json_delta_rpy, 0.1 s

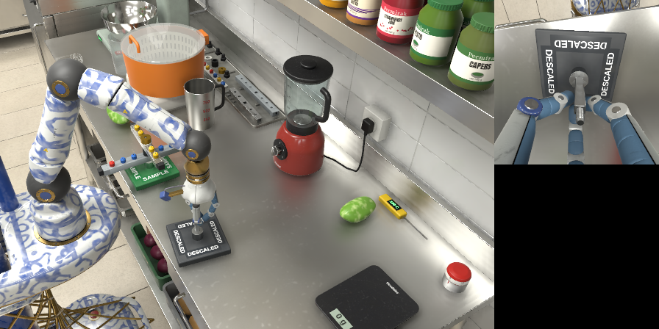R 392 -241 101, 0 -1 -100, 59 81 -1, 6, tips 0 -12 146, 2 9 146, -11 5 146. Base. Camera 26 -1114 1107, 38 65 -65, 87 -49 2

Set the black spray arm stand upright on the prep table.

{"arm": {"position": {"x": 2.2, "y": -0.4, "z": 0.8}, "grip": 0.03, "thumb": {"thumb_x": 0.0, "thumb_y": -3.2, "thumb_z": -0.1}, "index": {"index_x": 5.0, "index_y": 3.3, "index_z": 0.3}, "middle": {"middle_x": -3.0, "middle_y": 1.8, "middle_z": 0.4}}}
